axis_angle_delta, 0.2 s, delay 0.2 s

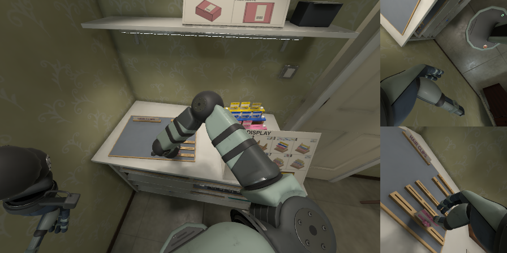R 529 -133 103, 11 -6 -99, 86 -49 12, 14, tips 13 26 104, 20 52 106, 5 53 105, -8 34 55. L 266 249 337, -71 44 -55, -62 0 79, 81, tips 13 10 103, 18 -89 104, 3 -90 105, -11 -90 102. Base. Head -26 47. Camera 127 -35 718, 61 -30 -73, -43 -90 0

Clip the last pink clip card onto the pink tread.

right position: -0.1 0.0 -0.2; rotation: -0.05 -0.82 0.57 0.1; gripper: 1.5; thumb: 0.0 0.0 0.0; index: 0.0 0.0 0.0; middle: 0.0 0.0 0.0; ring: 0.0 0.0 0.0
left position: -0.1 0.1 0.0
base: 0.0 0.0 0.0
